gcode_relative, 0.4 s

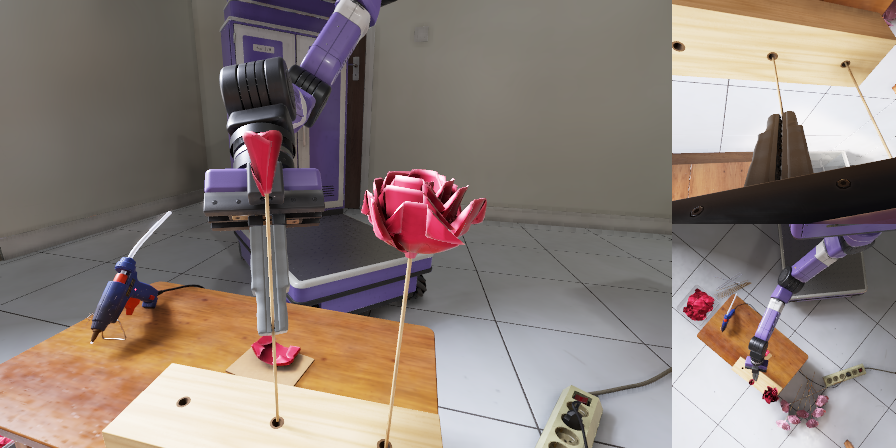R 827 -466 413, 61 -18 -77, 29 96 0, 1. Camera 1060 -539 571, -83 48 -28, 50 87 2

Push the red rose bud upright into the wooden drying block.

G91 G1 X-0.4 Y0.0 Z-8.7 A0.0 B0.0 C0.0 S0.2
